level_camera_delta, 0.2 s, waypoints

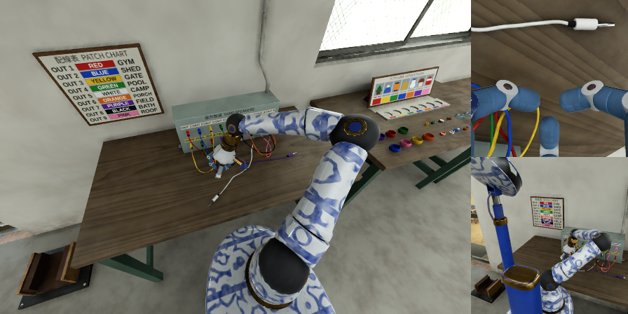R -77 601 448, -32 94 -6, -85 -32 -42, 20, tips 0 -18 133, 16 9 133, -16 9 133. Base. Camera 705, 0 75 66, 100 0 0

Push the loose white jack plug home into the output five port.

R474528445492447498499t500500500i500500500m500501500 B500500500
